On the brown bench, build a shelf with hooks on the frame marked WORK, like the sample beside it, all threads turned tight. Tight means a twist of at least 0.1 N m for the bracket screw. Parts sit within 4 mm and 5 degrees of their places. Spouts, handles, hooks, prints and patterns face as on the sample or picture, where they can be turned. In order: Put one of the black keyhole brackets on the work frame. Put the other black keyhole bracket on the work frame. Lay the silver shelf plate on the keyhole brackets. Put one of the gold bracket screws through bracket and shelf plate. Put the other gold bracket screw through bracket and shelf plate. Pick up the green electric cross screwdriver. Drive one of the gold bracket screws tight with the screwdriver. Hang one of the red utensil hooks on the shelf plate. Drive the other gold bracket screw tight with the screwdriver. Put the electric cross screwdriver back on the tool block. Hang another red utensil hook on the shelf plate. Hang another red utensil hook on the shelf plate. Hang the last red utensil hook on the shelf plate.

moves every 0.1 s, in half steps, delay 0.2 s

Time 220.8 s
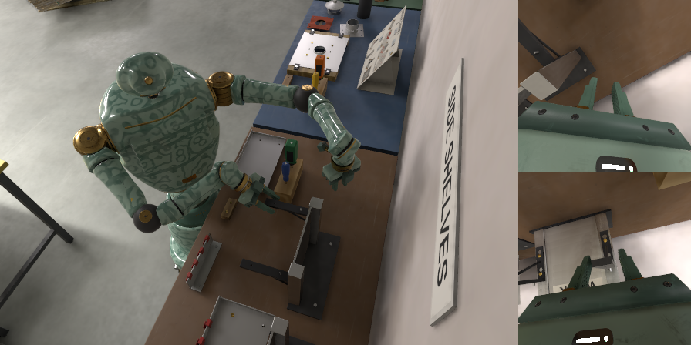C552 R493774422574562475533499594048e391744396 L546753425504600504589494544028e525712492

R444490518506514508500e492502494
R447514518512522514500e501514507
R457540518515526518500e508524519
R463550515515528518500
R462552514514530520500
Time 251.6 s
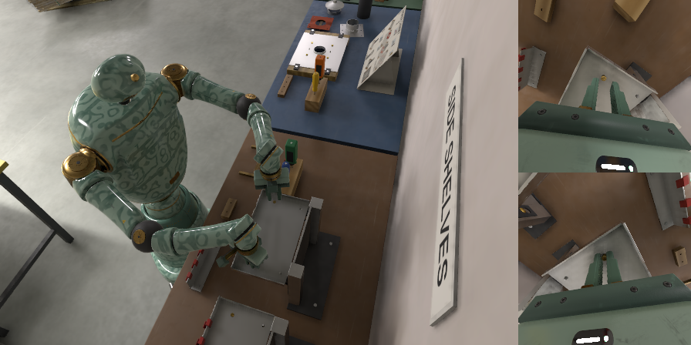C552 R472768366500600500423499564009e401727372 L491761421503600492600497502022e473721494

R500502500
R500506500
R498508501
hold
hold
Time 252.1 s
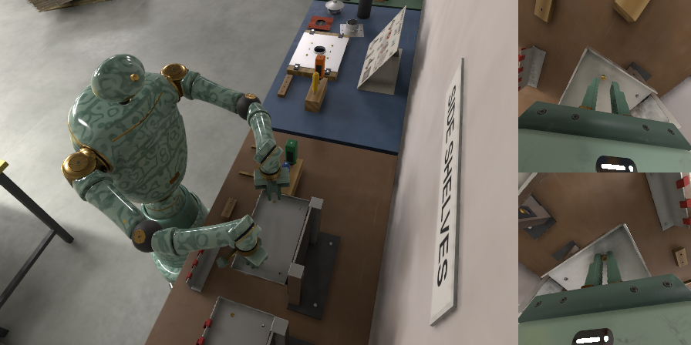C552 R472768366500600500423500564009e401727372 L491761421504600492600497502022e473721494

R500504500502500499513 L500496516500500500540
L501492536497502500540
R500504500500500500500 L505486559496504501540
R500502503 L504484580496504501540
L504480596496504501540
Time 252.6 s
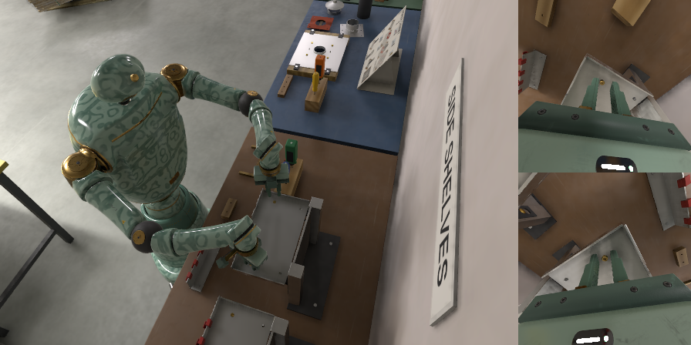C552 R472769366500600500423500564022e401727372 L492759427504599490600496500022e477721502

R500500503 L505480603495504504514
R498486501 L505480605494506505500e512508608
R495466504500500500506 L503484607494506505500
R480444517500496500500 L500486609494506502500
R460434533500492500500 L499488608494504502500
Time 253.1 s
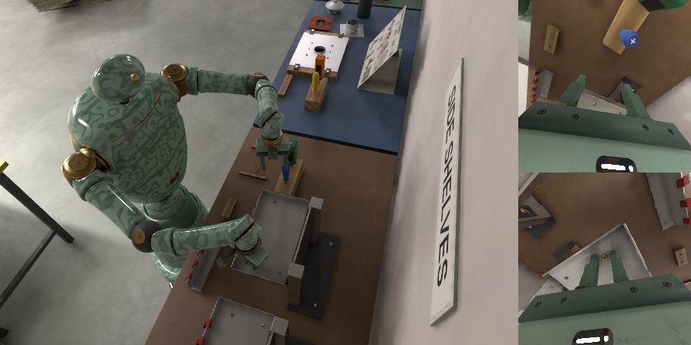C552 R472766366500600500423500564028e401725372 L494755454501599485600498496066e481723531

R435452547500490500500 L499492608494504505500
R416476555500488500500 L499494608494506505500
R407494557501488502500 L499498608494506502500
R412498553501490502500 L499498608494506502500
R432498544503492503500 L500498609493504504500
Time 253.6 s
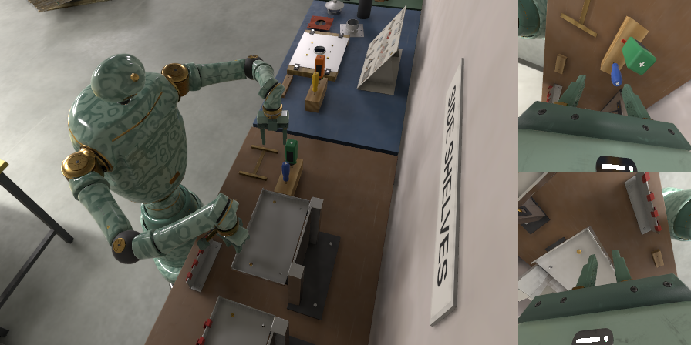C552 R455756378501600499418501557028e387722360 L494753482499598478600499491066e475723560

R455496530503494503500 L503496610493504504500
R477498516 L502496608494506502500
L502496605494506502500
L503496600494504502500
L503496591496504501500
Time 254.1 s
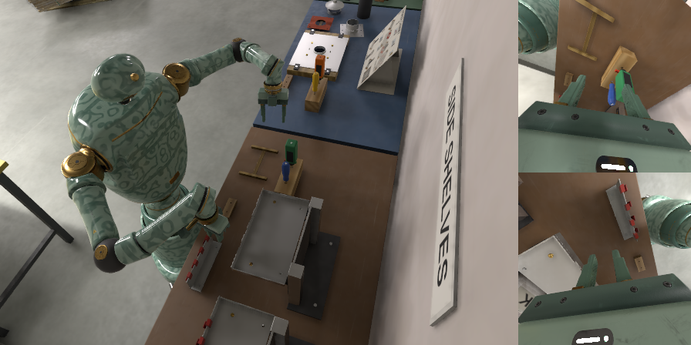C552 R444755384500600500415500553028e381721356 L495752511496596472599500487066e458718585

L501496570496502501500
L500496547
L501500523
L501500507500502500500
hold
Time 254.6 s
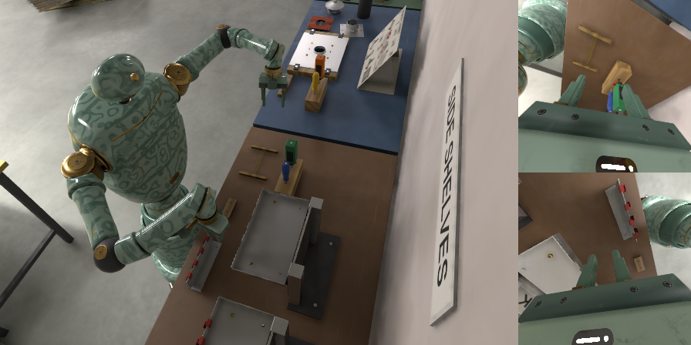C552 R444755384500600500415499553028e381721356 L495752527495595469599500485066e447711595

hold
hold
hold
R498498501
hold
R497498500
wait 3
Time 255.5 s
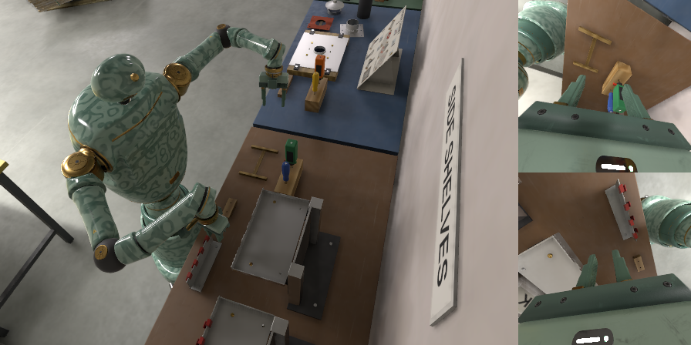C552 R444755384500600500415499553028e381720356 L495752527495595469599500484066e447711595

B501500498
B506498491
B512497481
B517495472
B520494466
B522493464
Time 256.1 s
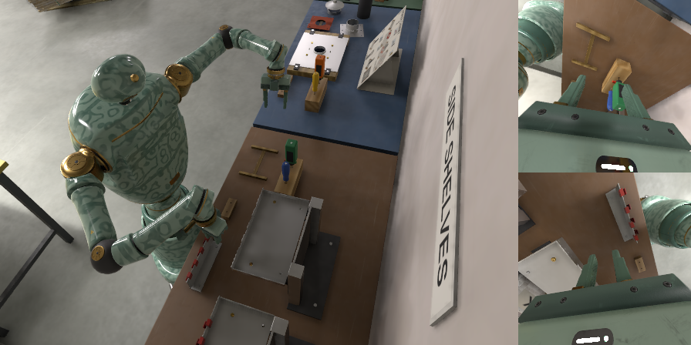C552 R443755379500600500417500556028e378720351 L499752520494595469598500480066e456711587

B522493465
B520494468
B516496474
B510498483
hold
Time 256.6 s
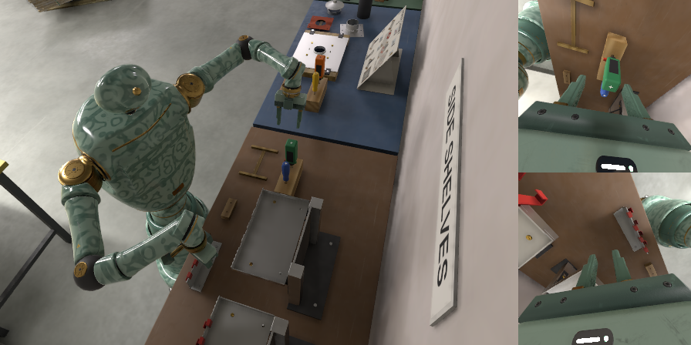C552 R437755360500600501425499566028e369720342 L510752493490595470595500468066e475711566

hold
hold
hold
hold
hold
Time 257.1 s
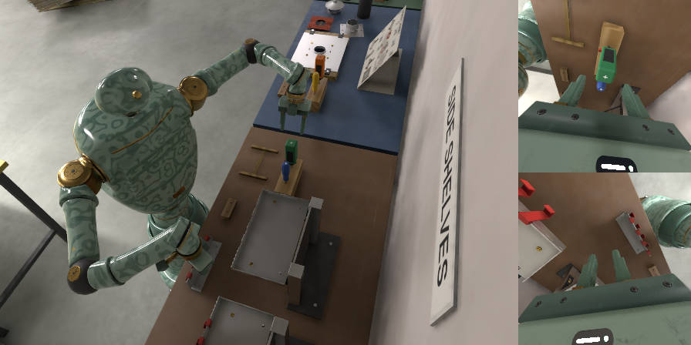C552 R435755358500600501426499568028e368720341 L512752489489595470594500467066e476711564

hold
L500510500
L502522499
L502532499
L501532502
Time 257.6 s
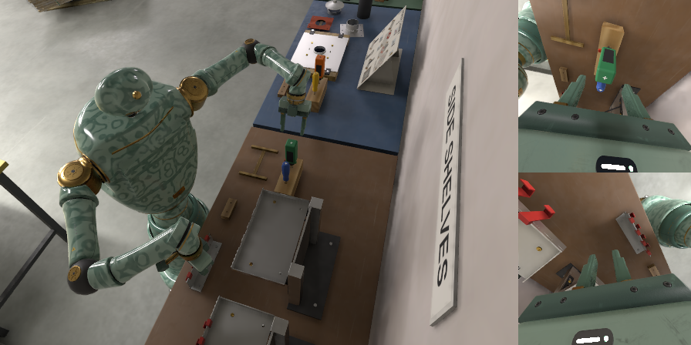C552 R435755358500600501426499568028e368720341 L512754489489595470594500466066e476712564

L500522500
L500510500
hold
hold
hold
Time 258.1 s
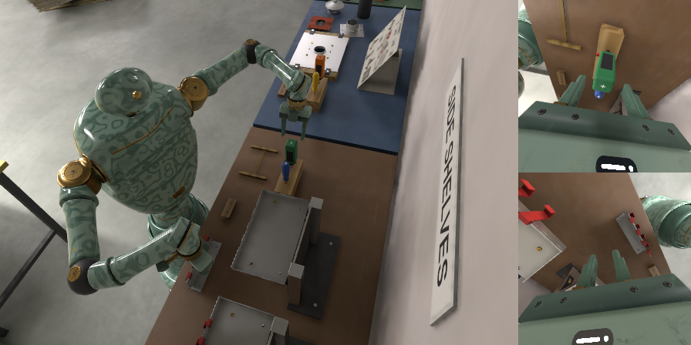C552 R435755358500600501426499568028e368720341 L512759489489595470594500466066e476712564

R494512508500496500500 L497508497
R489526517500492500500 L495522491500500497490
R482544528500488500500 L494538487
R474560537500484500500 L494548484502502499500
R469574547500480500500 L493556482502502499500
R466580550500478500500e478568511 L493558482
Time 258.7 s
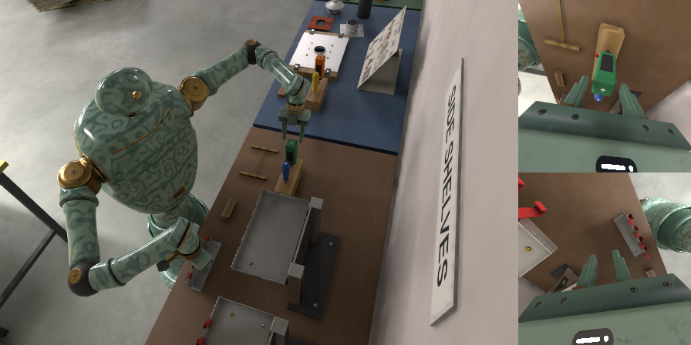C552 R432762363500600500422499562028e365727341 L511765487490595471594499466056e477713563

R464584551500476500500e479572515 L494550487
R464584551500476500500e477570519 L497538490
R467580551500478500500e478566521 L498522494
R469572547500480500500e478560524 L499508498500500500460
R474560537500482500500 L497502500500500500460
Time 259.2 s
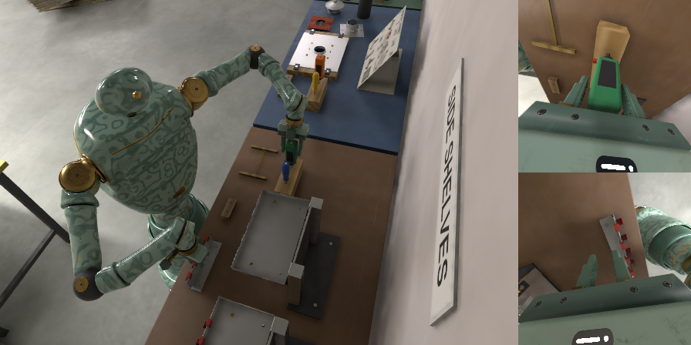C552 R423784376500600500411500545028e359745345 L510778483490595471594499466056e479717561

R482542528500488500500 L499500498500500500460
R490524516501494502500 L500500500500500500490
R497510505 L500500500500500500490
R498502501500498500500 L498500501500500500490
hold
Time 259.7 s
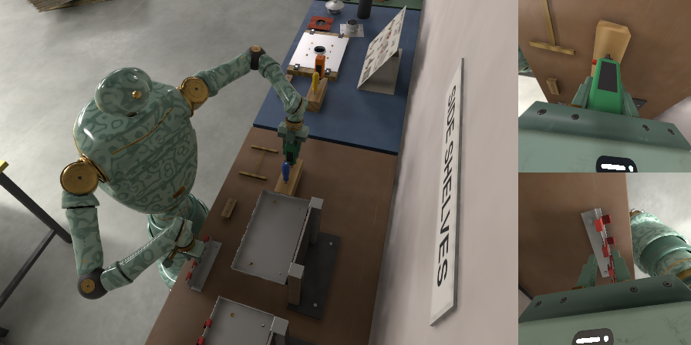C552 R419796383499600501406499534028e356753349 L510779483490595471594499466042e479717561

hold
L500496500
L500484500
L500464500
L499436498
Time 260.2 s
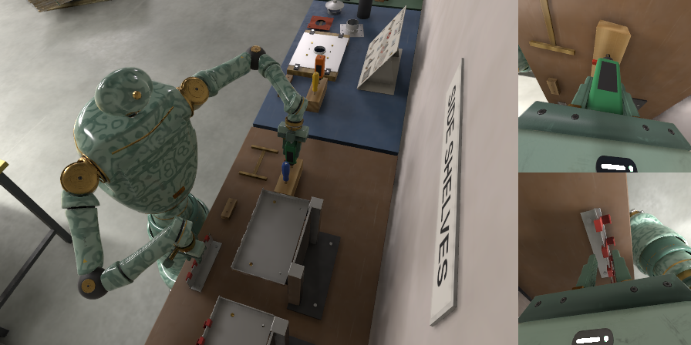C552 R419796384499600500406499533028e356753349 L510778483490595471594499466042e479717561

L499414498
L500400497499498498500
L501396492
L506404466500492500500
L513418437502484499500
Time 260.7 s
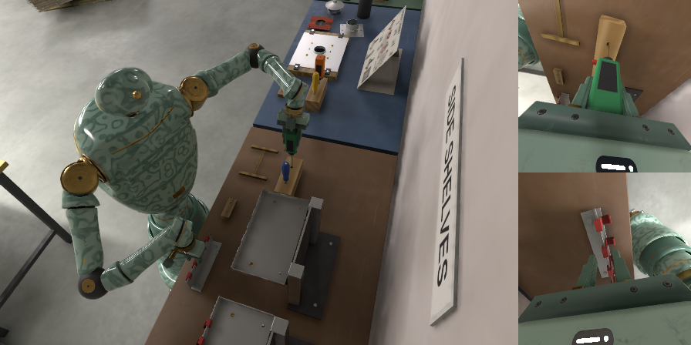C552 R419796384500600500406499533028e356753349 L510756482491595471594499467042e480715561

L519430416503478497500
L516436411503478497500e557500406
L511438410502478499500
L504438411500476497500
L492440410500476497500
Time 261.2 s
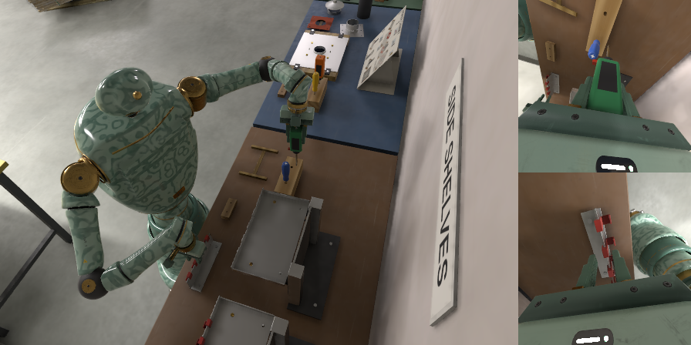C552 R419796383499600500406499533028e356753349 L514738462497596473599499484042e494717539

L481442409500476497500
L471446409497478497500
L464450413497478497500
L458454413499478498500
L455458412499478498500
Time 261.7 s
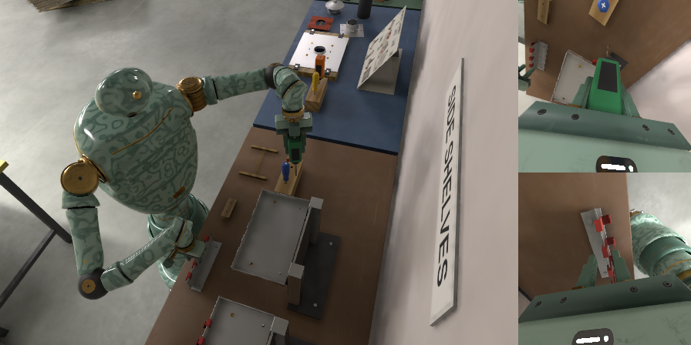C552 R419796383499600500406499533028e356753349 L509724438504596473600497505042e499706516

L451464411496480498500
L449468412496480498500e486466415
L447474412496480498500
L445480410496480498500
L447488409496480501500
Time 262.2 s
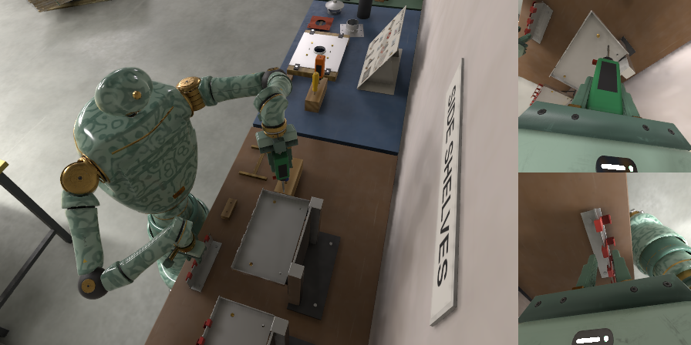C552 R419796383499600500406499533028e356753349 L496715414511596473597496524042e496695493

L450494406496480501500
L453502404496480501500
L457510403496480501500e454502411
L463518403496482501500
L467524402496482501500
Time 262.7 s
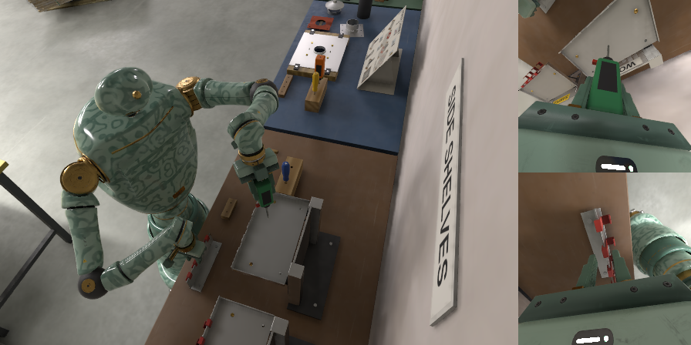C552 R419796383499600500406499533028e356753349 L483715389515595474591497542042e486690469

L470524405496482501500
L472526411496482501500
L478522427496486501500
L485516448497490500500
L492508472497494500500
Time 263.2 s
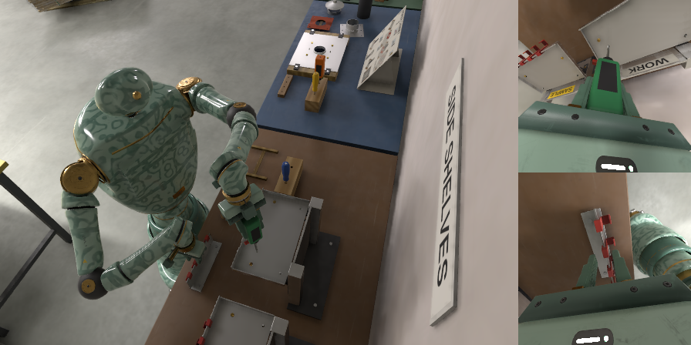C552 R419796383499600500406499533028e356753349 L475721365518595474583500556042e467692448

L498502491
L502500499
hold
hold
hold
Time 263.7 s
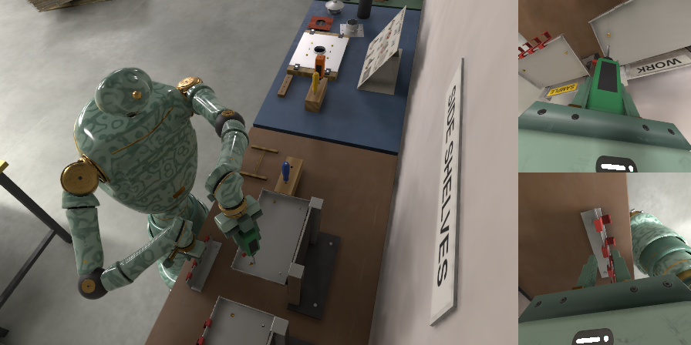C552 R419796383499600500406499533028e356753349 L474723361519595474581500559042e462693444

hold
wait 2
R498512501499502498494 L492504506
R497524503 L485512513
R497530503 L482516515
R498530501 L483516514
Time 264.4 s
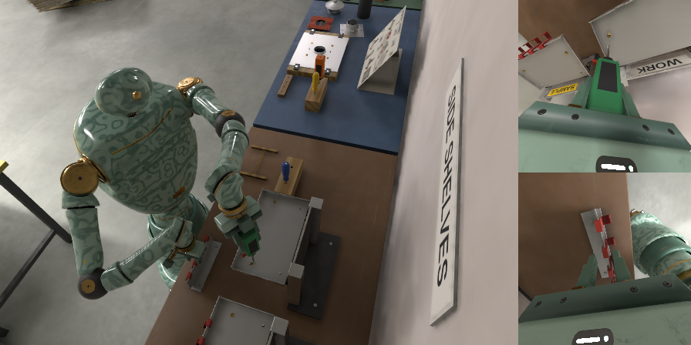C552 R418798383500600500406500534022e355755350 L473724361519595474581500558042e464694446

R498522501 L489514509
R498510501500500500478 L495510504
L498510501
L498510501
L498510501
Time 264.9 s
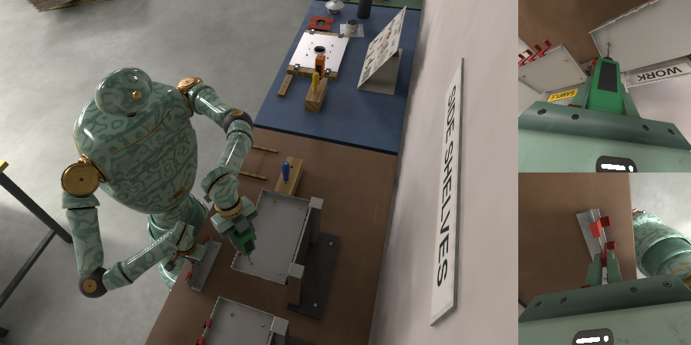C552 R418804384500600500406500534009e354758352 L471728363519595474581500558042e468696447

L500514500
hold
L502516499
hold
hold
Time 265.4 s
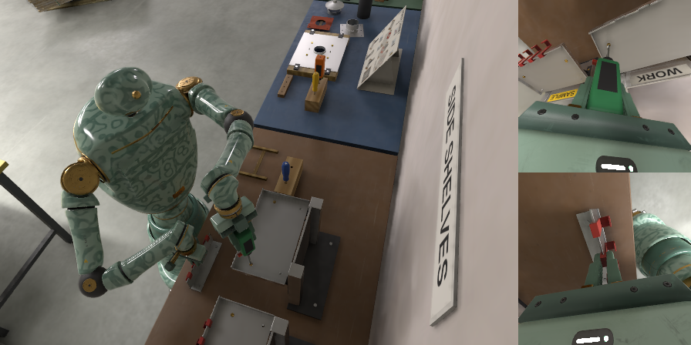C552 R418804384500600500406500534009e354758352 L470728364519594473581500559042e468696448

hold
hold
L502516499
hold
hold
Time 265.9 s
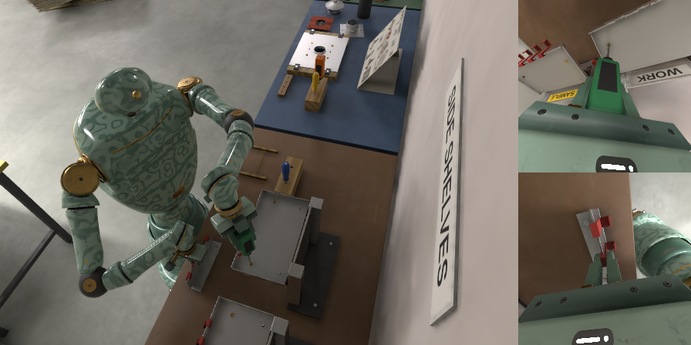C552 R418804384500600500406500534009e354758352 L471729364519594473581500559042e469697448

L500516497
hold
L500516500
hold
L502516499
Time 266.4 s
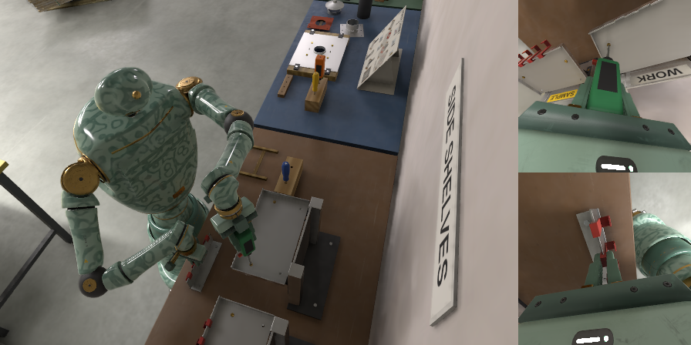C552 R418804384500600500406500534009e354758352 L471729364519594473581500559042e469697448

hold
hold
hold
hold
hold
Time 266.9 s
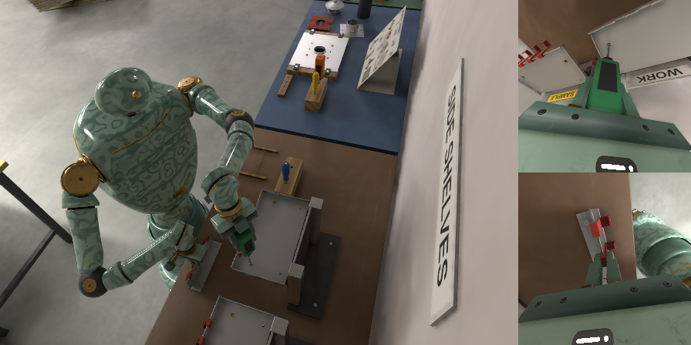C552 R418804384500600500406500534009e354758352 L471729364519594473581500559042e469697448

hold
hold
L499512498503502500500
hold
hold
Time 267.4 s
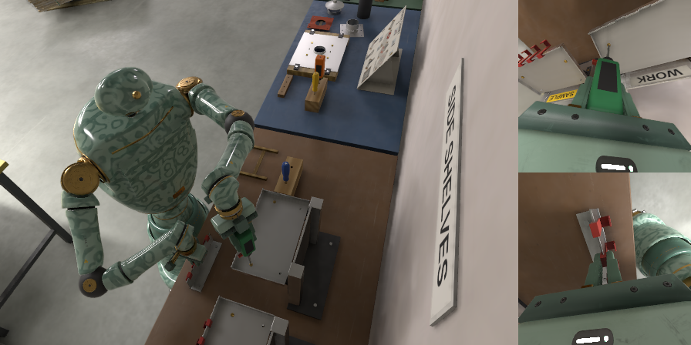C552 R418804384500600500406500534009e354758352 L471730364519595473581501559042e469697448

hold
hold
L499512498
hold
hold
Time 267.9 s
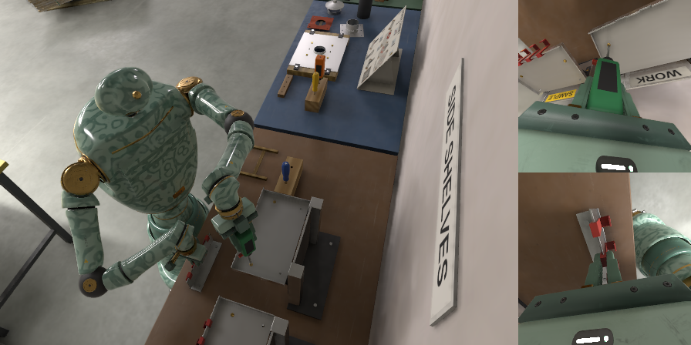C552 R418804384500600500406500534009e354758352 L471730364519595474580501560042e468697448

L499508498503496500500
R500496500 L499502498501490502500
R500482500 L500496500501486502500
R501462502 L498488501500486500500
R502434509 L498474501
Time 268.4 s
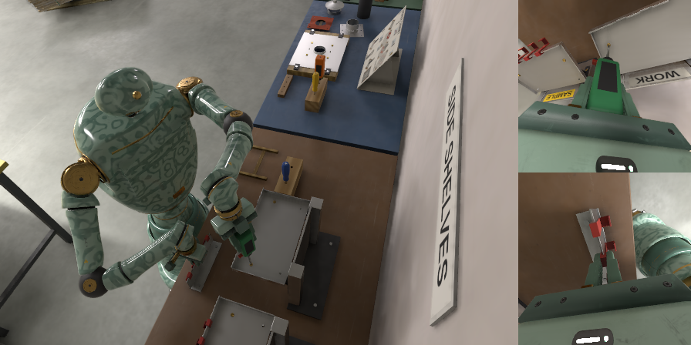C552 R418803384500600500406500534009e354757351 L471730363520595475577500564042e467696447

R504414515e532446476 L500464506
R520404515500500500500e549438480 L512460529
R545404510 L523464556500502500500
R572418502 L537478581501504502500
R590434492 L541492596501506502500
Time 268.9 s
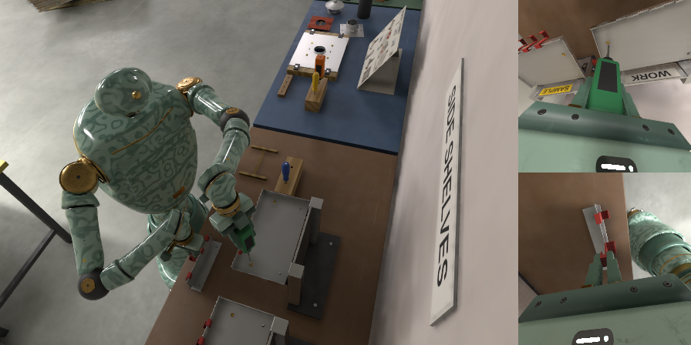C552 R421783386501600500406501534009e365742346 L472723367522595476574500567042e470692451

R596442487 L542500603501506502500
R596446484500500497500 L539500603503506500500
R595450486e571474535 L536500605503506500500
R589456488 L535502604501506502500
R576466494 L534506602501506502500
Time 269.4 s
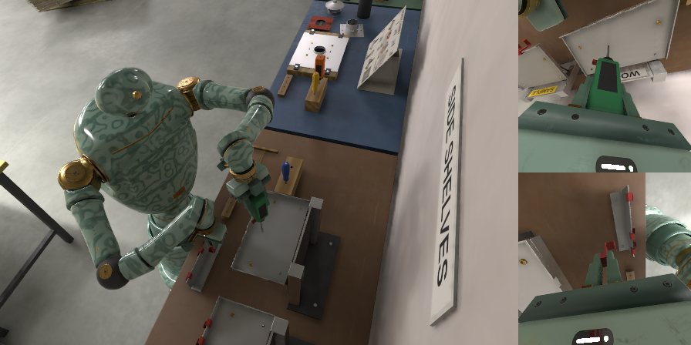C552 R445766383500600500406499534009e386730351 L483721392520595476578500563042e489692475

R558476498 L529508596500506500500
R533488499 L522506579500506500500
R512496498 L515504558
L507502533501502502500e507512530
L502500514
